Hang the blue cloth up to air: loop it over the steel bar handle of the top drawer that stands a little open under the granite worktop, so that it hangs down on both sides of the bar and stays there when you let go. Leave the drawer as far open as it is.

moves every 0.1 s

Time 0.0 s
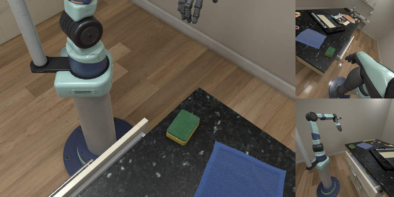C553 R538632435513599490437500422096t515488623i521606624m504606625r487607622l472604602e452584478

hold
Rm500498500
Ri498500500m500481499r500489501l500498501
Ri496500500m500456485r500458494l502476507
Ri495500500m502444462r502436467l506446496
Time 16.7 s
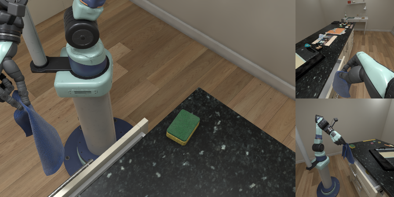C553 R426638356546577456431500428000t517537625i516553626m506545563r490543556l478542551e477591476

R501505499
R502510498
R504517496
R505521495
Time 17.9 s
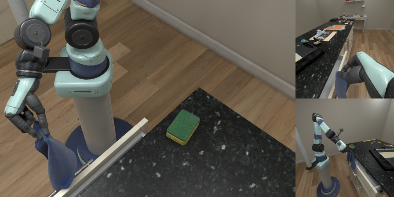C553 R434661348544577453428500431000t517537625i516553626m506545563r490543556l478542551e468587473

R507526494500504500500
R510523491500504500500
R514517487500504500500
R518512484500503500500
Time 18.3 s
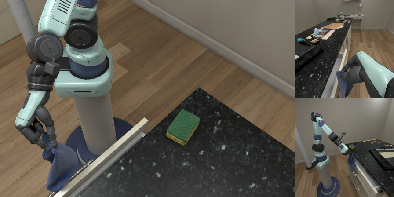C553 R438669345542577451424500435000t517538625i516553626m506545563r490543556l478542551e463585470

R520508481500503500500
R520505480
R521505481500502500500
R519507482500502500500
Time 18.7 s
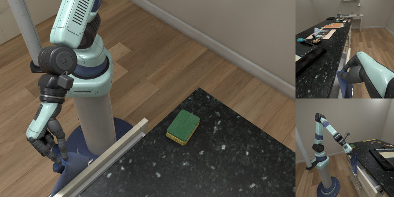C553 R445671337540577450422500437000t517538625i516553626m506545563r490543556l478542551e471588463

R514515488
R506522494
R499525500
R497525502
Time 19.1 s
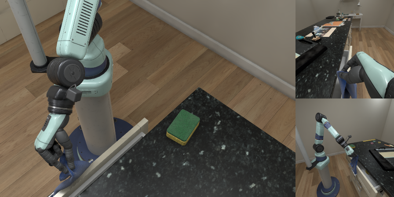C553 R447679335540577450422500438000t517538625i516553626m506545563r490543556l478542551e468588457

R496522503
R497520504
R498518504500500500500
R496520505
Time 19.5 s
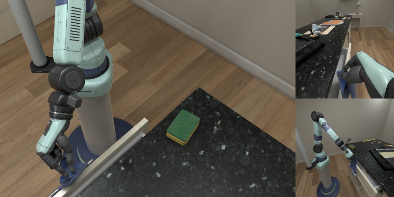C553 R446686337540577450421500438000t517538625i516553626m506545563r490543556l478542551e453585452

R493522507
R490524510
R489524512
R486522513
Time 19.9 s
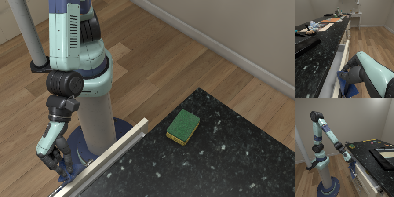C553 R442695340540577450421500438000t517538625i516553626m506545563r490543556l478542551e447585447

R482519516501500501500
R477515520502499501500
R473512523502499502500
R469515526503499502500
